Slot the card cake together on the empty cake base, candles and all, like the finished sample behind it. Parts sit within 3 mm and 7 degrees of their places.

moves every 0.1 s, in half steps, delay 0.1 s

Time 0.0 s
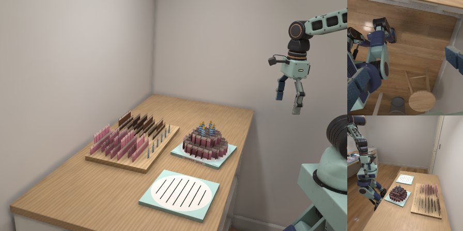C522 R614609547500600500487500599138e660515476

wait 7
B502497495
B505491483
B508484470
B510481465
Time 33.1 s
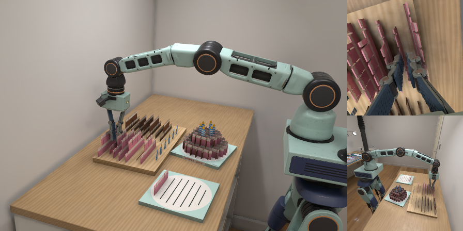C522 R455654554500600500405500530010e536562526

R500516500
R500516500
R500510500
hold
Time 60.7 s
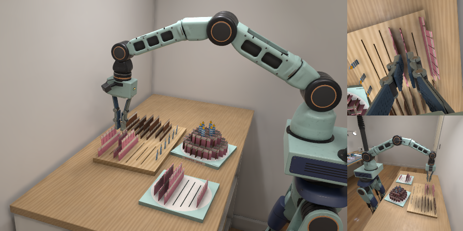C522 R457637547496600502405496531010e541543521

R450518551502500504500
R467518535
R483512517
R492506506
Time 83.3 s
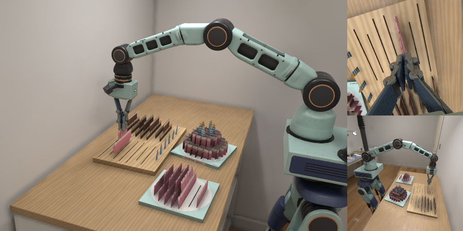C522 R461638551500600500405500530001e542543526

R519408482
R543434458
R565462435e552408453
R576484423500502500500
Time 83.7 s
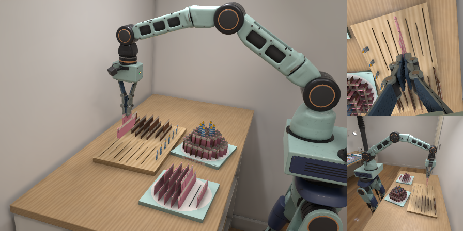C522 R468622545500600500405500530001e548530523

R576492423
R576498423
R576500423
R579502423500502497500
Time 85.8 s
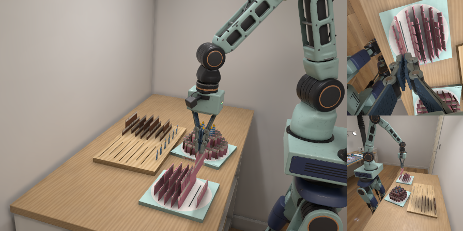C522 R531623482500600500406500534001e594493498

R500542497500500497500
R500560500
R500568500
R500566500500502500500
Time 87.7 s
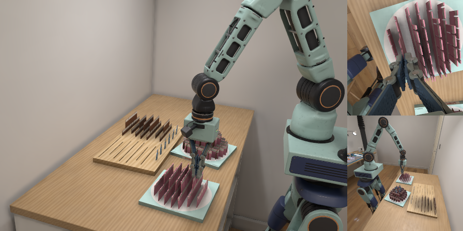C522 R531645482501600500406501535001e577501493

R500500500
hold
hold
hold
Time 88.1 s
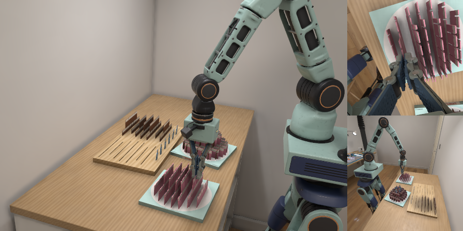C522 R531645482502600500406501535001e577502493

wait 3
R500502500
R502504501
R500506500
R500508500
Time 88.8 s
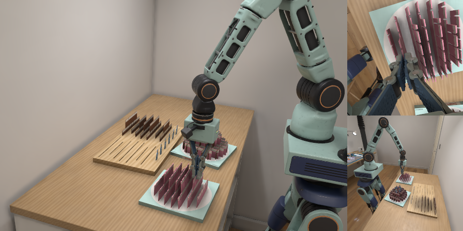C522 R531646482501600500406501535001e576502493

hold
hold
hold
R500500500500500500510
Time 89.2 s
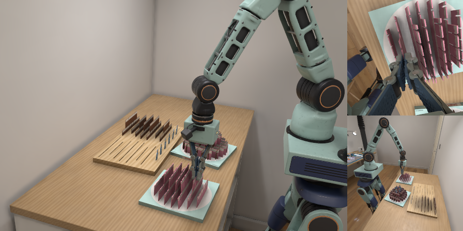C522 R531647482501600500406501535001e576502493

R500500500500500500504
R500498500
R500488500
R500476500
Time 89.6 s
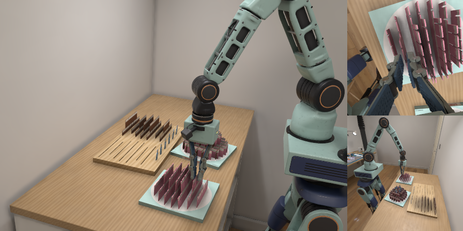C522 R531646482501600500406501535010e576502493

R500472500
R500476500
R500488500
hold
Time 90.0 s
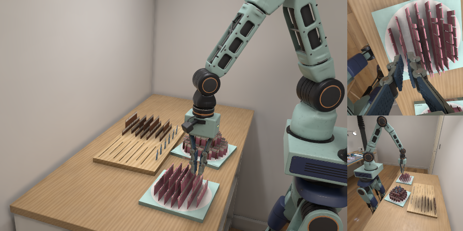C522 R531641482501600500406501535010e580500494

hold
R494500495
R488500487
R480500474
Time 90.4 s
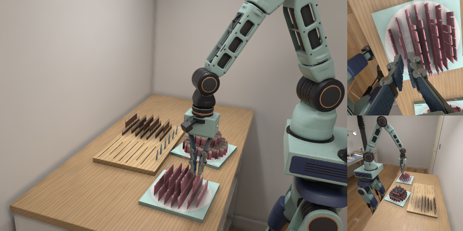C522 R530641481501600500406501535010e579500494

R471500464
R461500453
R457502446
R460512449
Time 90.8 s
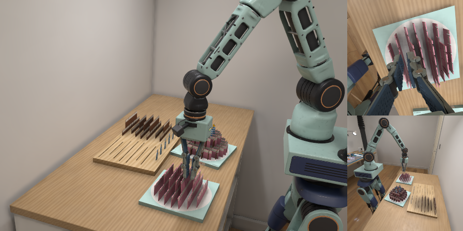C522 R523641473502600500406502535010e576502491

R466524460
R482538479
R494546492
R500536500
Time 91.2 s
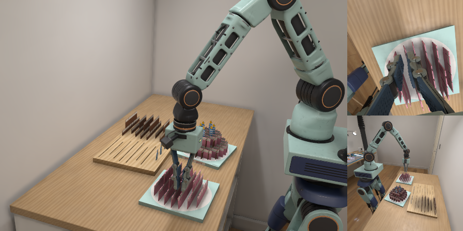C522 R517647465502600500406502535010e569508486

R500522500
R499510502
hold
hold
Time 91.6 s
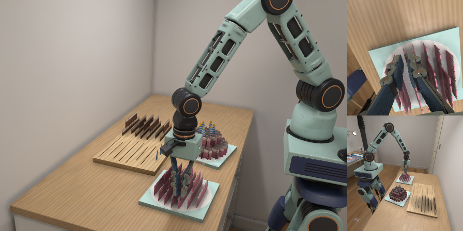C522 R517652465502600500406501535010e566511485

hold
R502506501
R502514501
R500516500
R500516500
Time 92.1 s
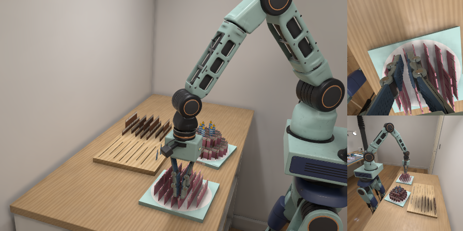C522 R518653466502600500406501535010e565512484

R501514498
R503510500
R503504500
R504500498
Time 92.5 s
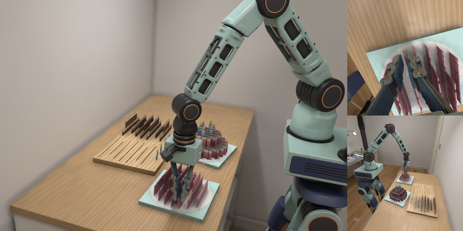C522 R518656466502600500406501535010e563513484

hold
R501500498
R501500498500500500490
hold
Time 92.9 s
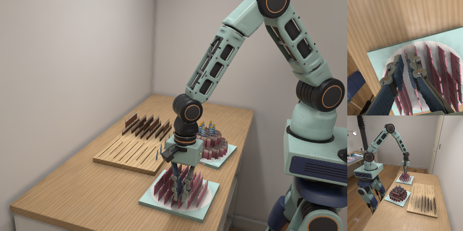C522 R518656465501600500406501535010e564513484

R500500500
hold
hold
hold
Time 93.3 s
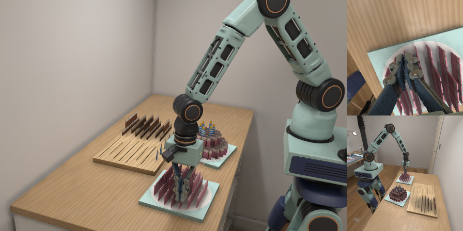C522 R518656465501600500406501535001e564513484

R500500500500500500510
R500500500500500500504
hold
R500494500
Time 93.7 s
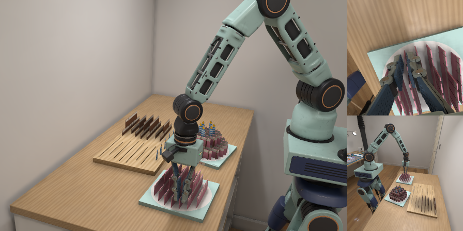C522 R518656465501600500406501535010e564513484

R500484500
R500466500
R502454501
R500448500
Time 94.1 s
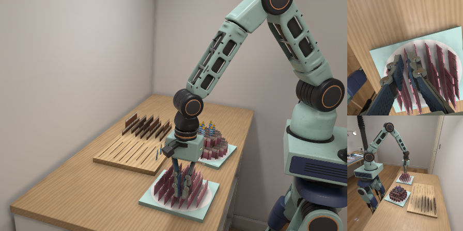C522 R518651465501600500406501535010e566511484

R500450500500500500500
R500462500
R500476500
R499490502
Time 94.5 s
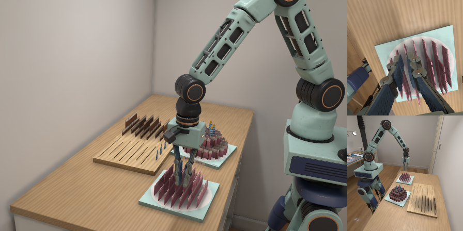C522 R518642465501600500406501535010e572506487

hold
hold
hold
R498492506
R494482516
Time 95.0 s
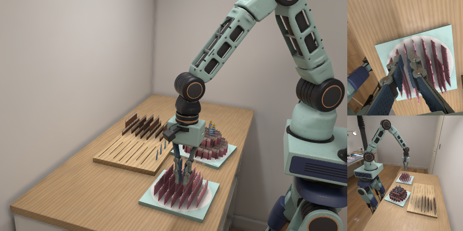C522 R518641465501600500406501535010e573505487

R481478539500498500500
R470482561
R461488580e492500527
R459494589500498500500
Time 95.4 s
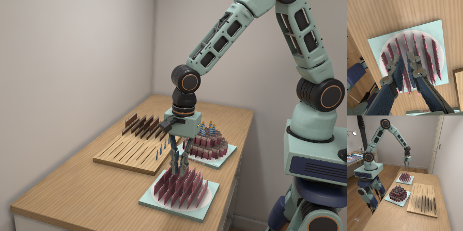C522 R513637475501600500406501534010e572504493

R456498592
R457498595502498501500
R458500593
R456500592
